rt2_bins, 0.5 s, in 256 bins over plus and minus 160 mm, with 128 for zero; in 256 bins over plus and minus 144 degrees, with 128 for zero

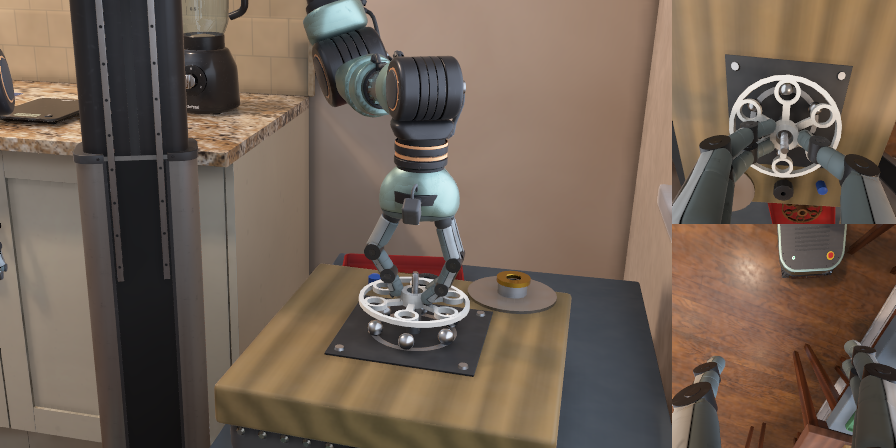R 478 -197 206, 0 0 -100, 0 100 0, 126, tips 0 -75 146, 12 74 147, -12 74 147. L 509 347 161, 0 0 -100, -42 -91 0, 22, tips 0 23 145, 12 -16 146, -12 -17 146. Base. Camera 1406 94 561, -93 16 -33, 17 99 1

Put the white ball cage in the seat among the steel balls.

0 128 128 128 128 128 128 0 128 128 128 128 128 128 128 128 128 128 128 118 128 128 128 239 128 128 128 128 128 128 128 128 128 128 128 128
